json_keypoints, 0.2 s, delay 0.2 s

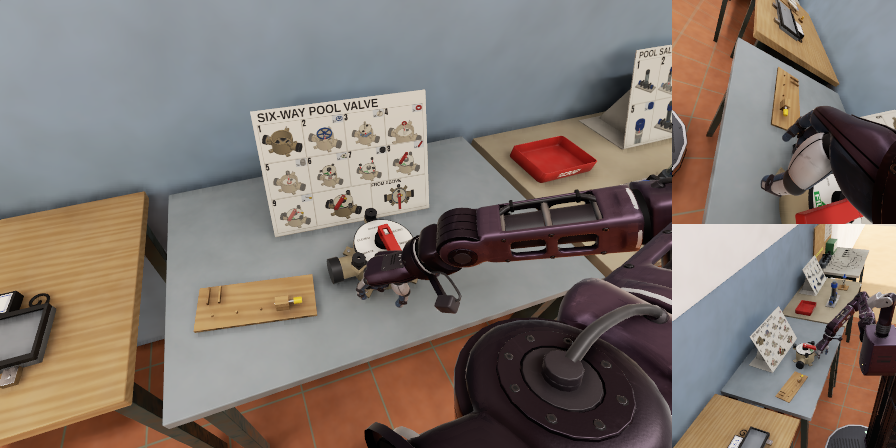R 290 -287 944, -5 -3 -100, 79 61 -6, 33, tips 13 9 104, 13 72 105, 5 37 62, -8 34 55, -18 33 50. Base. Camera 112 -51 1461, 53 -40 -75, -61 -79 0
{"arm": {"points": [295.2, -283.3, 1063.5, 268.8, -303.3, 945.2, 310.6, -271.0, 942.2], "thumb": [12.6, 8.9, 104.4], "index": [12.6, 72.0, 105.3], "middle": [5.0, 36.8, 62.4], "ring": [-8.5, 33.9, 55.5], "little": [-17.7, 32.7, 50.0]}, "base": [0.0, 0.0, 0.000]}

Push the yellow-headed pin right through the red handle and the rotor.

{"arm": {"points": [338.7, -257.0, 1052.0, 307.9, -269.2, 935.0, 344.0, -255.7, 930.5], "thumb": [12.6, 18.0, 104.5], "index": [12.5, 59.6, 105.2], "middle": [4.8, 36.8, 62.1], "ring": [-8.5, 34.3, 55.3], "little": [-17.8, 32.9, 49.4]}, "base": [0.1, -0.1, 0.000]}
